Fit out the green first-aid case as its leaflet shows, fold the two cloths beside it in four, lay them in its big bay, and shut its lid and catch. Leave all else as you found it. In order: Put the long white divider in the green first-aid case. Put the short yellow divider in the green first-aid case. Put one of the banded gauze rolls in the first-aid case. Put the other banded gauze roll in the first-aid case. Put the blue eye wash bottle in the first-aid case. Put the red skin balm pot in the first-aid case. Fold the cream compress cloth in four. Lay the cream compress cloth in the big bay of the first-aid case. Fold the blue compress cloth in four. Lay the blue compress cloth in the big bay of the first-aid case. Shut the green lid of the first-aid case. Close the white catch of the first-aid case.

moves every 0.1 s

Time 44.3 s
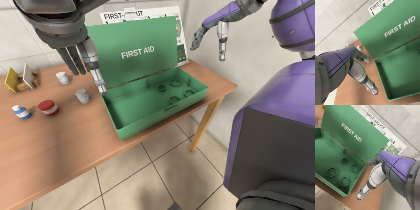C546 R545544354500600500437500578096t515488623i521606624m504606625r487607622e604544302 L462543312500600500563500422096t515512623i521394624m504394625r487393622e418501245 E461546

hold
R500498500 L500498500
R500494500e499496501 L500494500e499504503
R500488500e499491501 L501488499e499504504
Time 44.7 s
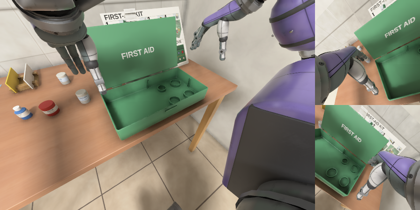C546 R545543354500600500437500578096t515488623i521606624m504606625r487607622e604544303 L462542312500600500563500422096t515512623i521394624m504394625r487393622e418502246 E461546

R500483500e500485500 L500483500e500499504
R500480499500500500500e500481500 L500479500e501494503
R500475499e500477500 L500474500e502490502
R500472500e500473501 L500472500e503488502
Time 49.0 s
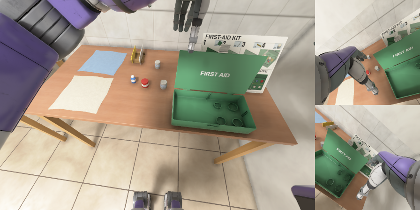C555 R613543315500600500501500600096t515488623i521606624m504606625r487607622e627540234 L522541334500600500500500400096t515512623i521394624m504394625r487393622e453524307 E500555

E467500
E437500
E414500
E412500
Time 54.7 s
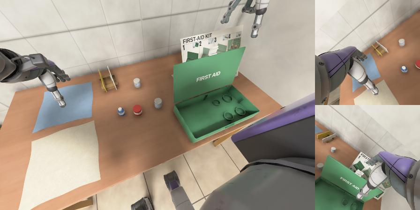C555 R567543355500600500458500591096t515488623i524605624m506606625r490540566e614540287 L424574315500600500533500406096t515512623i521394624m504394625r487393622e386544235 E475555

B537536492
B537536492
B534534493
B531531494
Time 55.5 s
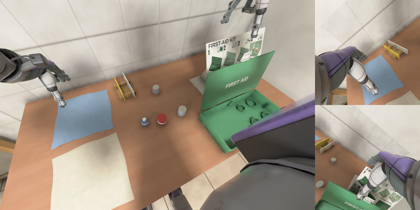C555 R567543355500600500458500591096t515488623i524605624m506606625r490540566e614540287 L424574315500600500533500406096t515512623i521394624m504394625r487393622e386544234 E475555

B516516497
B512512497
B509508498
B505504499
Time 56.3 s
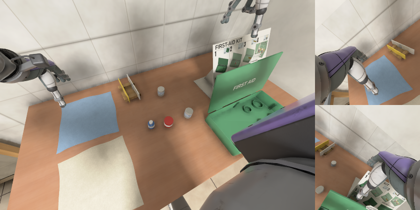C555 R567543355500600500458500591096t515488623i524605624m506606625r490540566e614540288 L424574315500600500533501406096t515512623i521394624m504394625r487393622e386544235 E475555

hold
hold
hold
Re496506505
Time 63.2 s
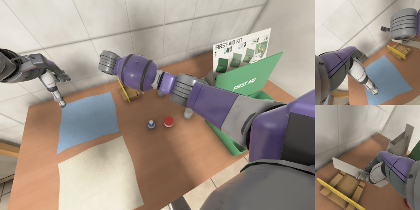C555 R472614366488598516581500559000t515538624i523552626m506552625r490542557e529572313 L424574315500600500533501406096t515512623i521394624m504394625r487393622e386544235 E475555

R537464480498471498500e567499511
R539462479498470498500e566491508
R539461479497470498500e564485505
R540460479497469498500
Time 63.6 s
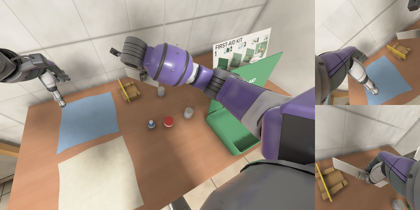C555 R488598358486599509550499586000t515538624i523552626m506552625r490543556e556569316 L424574315500600500533500406096t515512623i521394624m504394625r487393622e386544235 E475555

R539460479497468498500
R539460479497468498500
R539460479497469498500
R539460479497469498500
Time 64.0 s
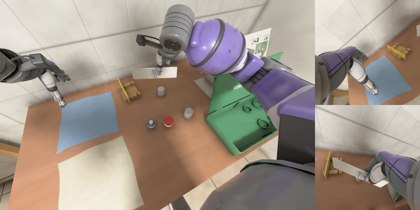C555 R506579347487599498502502600000t515538624i523552626m506552625r490543556e581559313 L424574315500600500533500406096t515512623i521394624m504394625r487393622e386544235 E475555

R539461479497468498500
R539463480497467498500
R538467481497468498500
R538469482497467498500
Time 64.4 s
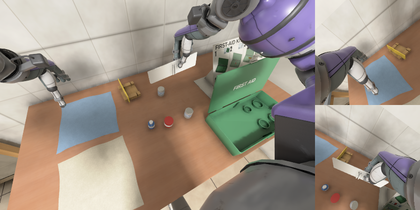C555 R523564338494599490456506590000t515538624i523552626m506552625r490543556e603543301 L424574315500600500533500406096t515512623i521394624m504394625r487393622e386544235 E475555

R537473483497467499500
R537476485497467499500
R536480486497468499500t502516494i498491497e520458464
R535483488498468499500e512470472
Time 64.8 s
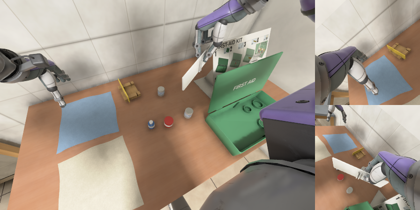C555 R538554331503599485420511560000t515538624i524552626m506552625r490543556e616525284 L424574315500600500533501406096t515512623i521394624m504394625r487393622e386544235 E475555

R536487489498469500500e508481478
R538493489497470500500
R545499489497475500500
R553507489497480501500
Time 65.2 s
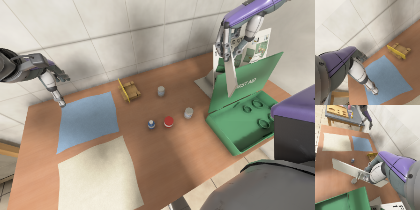C555 R552551326509599485404512525000t515538624i524552626m506553625r490543556e619517274 L424574315500600500533501406096t515512623i521394624m504394625r487393622e386544235 E475555

R554516491497484502500
R552525494498486503500
R549534498498486502500
R545540500498486502500
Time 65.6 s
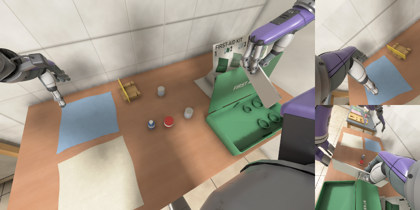C555 R577561322508598484400508499000t515538624i524552626m506553625r490543556e621513265 L424574315500600500533501406096t515512623i521394624m504394625r487393622e386544235 E475555

R540544503498487502500
R538546504498488501500
R538548504498488501500
R537547504498488501500
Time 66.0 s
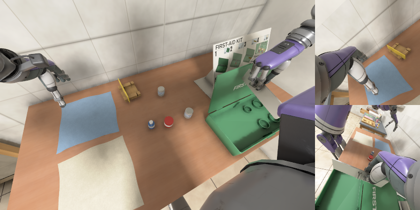C555 R592577323508598483402505483000t515538624i524552626m506553625r490543556e621517270 L424574315500600500533501406096t515512623i521394624m504394625r487393622e386544235 E475555

R536546504499488501500
R537547504499488501500
R535545504499488501500
R533543503498489501500
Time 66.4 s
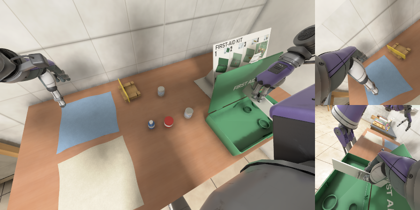C555 R609599325508598482407501465000t515538624i524552626m506553625r490543556e618526280 L424574315500600500533501406096t515512623i521394624m504394625r487393622e386544235 E475555

R523537503499492500500
R511531502
R504520501
R501508500500499500500
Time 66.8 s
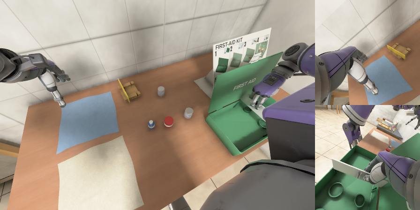C555 R616612325509598481409500458000t515538624i524552626m506553625r490543556e615534286 L424574315500600500533501406096t515512623i521394624m504394625r487393622e386544235 E475555

hold
hold
hold
R501501500495503500500
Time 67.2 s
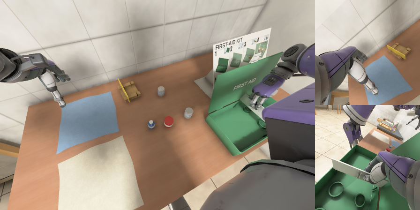C555 R616613325509598481409500458000t515538624i524552626m506553625r490543556e615535287 L424574315500600500533501406096t515512623i521394624m504394625r487393622e386544235 E475555

R503502499491504501500
R502505500491503501500
R500507501
R498506502
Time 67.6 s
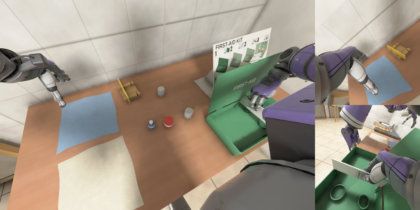C555 R616615325507595471408495461000t515538624i524552626m506553625r490543556e611541291 L424574315500600500533500406096t515512623i521394624m504394625r487393622e386544234 E475555

R499503502
R500502501502500500500
R501502499504500502500
R501501499504500502500
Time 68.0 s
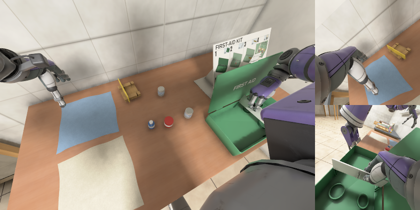C555 R616616325505596474408495461000t515538624i524552626m506553625r490543556e611541291 L424574315500600500533501406096t515512623i521394624m504394625r487393622e386544235 E475555

hold
hold
hold
R500501500501501500500
R501502499502501500500
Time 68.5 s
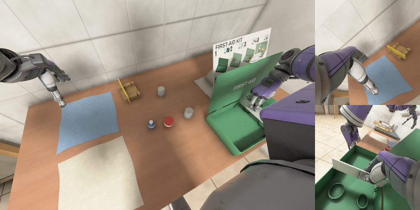C555 R616616325505597476408495462000t515538624i524552626m506553625r490543556e612540290 L424574315500600500533501406096t515512623i521394624m504394625r487393622e386544235 E475555

R501503499
R500505500
R500506501
R500506500
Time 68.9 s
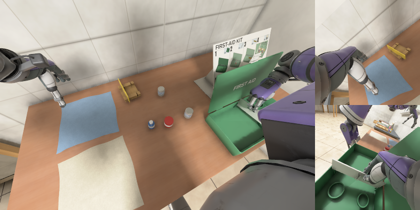C555 R616618325505597477408495462000t515538624i524552626m506553625r490543556e612540290 L424574315500600500533501406096t515512623i521394624m504394625r487393622e386544235 E475555

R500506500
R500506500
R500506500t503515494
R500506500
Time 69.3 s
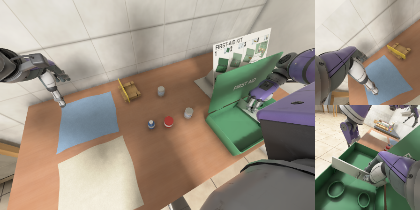C555 R616621325505597477408495462000t515538624i524552626m506553625r490543556e611542291 L424574315500600500533501406096t515512623i521394624m504394625r487393622e386544235 E475555

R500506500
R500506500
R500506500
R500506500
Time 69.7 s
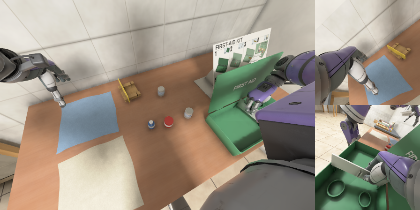C555 R616623325505597477408495462000t516538624i524552626m506553625r490543556e610544292 L424574315500600500533501406096t515512623i521394624m504394625r487393622e386544235 E475555

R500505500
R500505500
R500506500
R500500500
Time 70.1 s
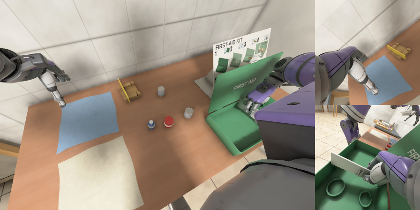C555 R617625325505597477408495462000t516538624i524551626m506553625r490543555e610545293 L424574315500600500533501406096t515512623i521394624m504394625r487393622e386544235 E475555

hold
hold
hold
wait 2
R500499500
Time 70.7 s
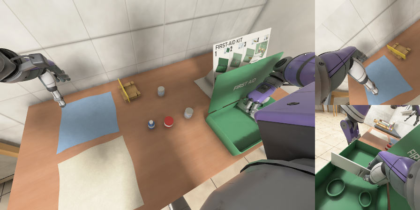C555 R617625325505597477408495462000t516538624i524552626m506553625r490543556e610545292 L424574315500600500533501406096t515512623i521394624m504394625r487393622e386544235 E475555

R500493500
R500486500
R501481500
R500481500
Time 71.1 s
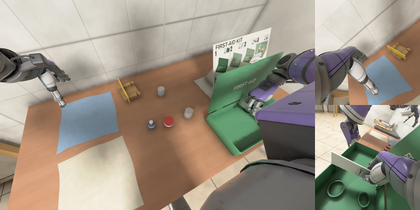C555 R617620325505597477408496462000t516538624i524552626m506553625r490543556e612541291 L424574315500600500533501406096t515512623i521394624m504394625r487393622e386544235 E475555

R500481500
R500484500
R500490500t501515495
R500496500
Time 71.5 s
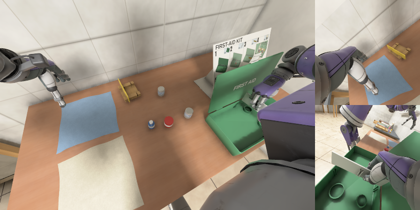C555 R617613325505597477408496462000t516538624i524552626m506553625r490543556e613537289 L424574315500600500533501406096t515512623i521394624m504394625r487393622e386544235 E475555

hold
hold
hold
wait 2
R500508497504501502500
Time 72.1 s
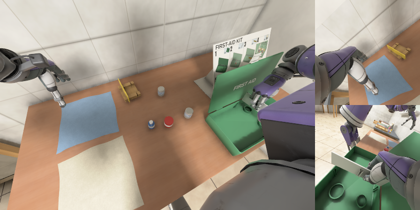C555 R617613325505597477408495462000t516538624i524552626m506553625r490543556e613537288 L424574315500600500533501406096t515512623i521394624m504394625r487393622e386544235 E475555

R500515495507502503500
R500515495
R499511499
R499506503
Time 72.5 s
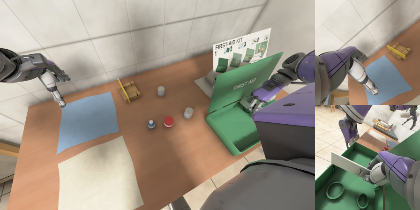C555 R616619324502599483407495463000t516538624i524552626m506553625r490543556e614537287 L424574315500600500533501406096t515512623i521394624m504394625r487393622e386544235 E475555

R499502504
R499502502502500501500
R500503499504500502500
R501502498504500502500
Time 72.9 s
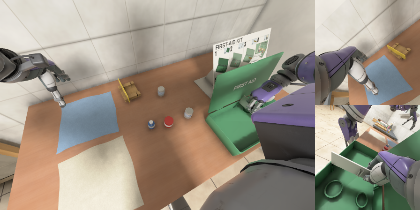C555 R616620325500599486407495463000t516538624i524552626m506553625r490543556e614538287 L424574315500600500533501406096t515512623i521394624m504394625r487393622e386544235 E475555

hold
hold
hold
R500501500
R500503500
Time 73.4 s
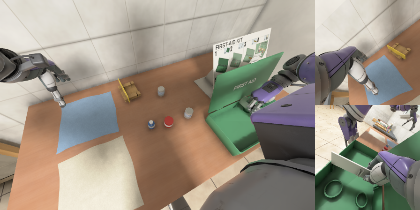C555 R616620325500599487407495463000t516538624i524552626m506553625r490543556e614537287 L424574315500600500533501406096t515512623i521394624m504394625r487393622e386544235 E475555

R500505500
R500506500
R500506500
R500506500
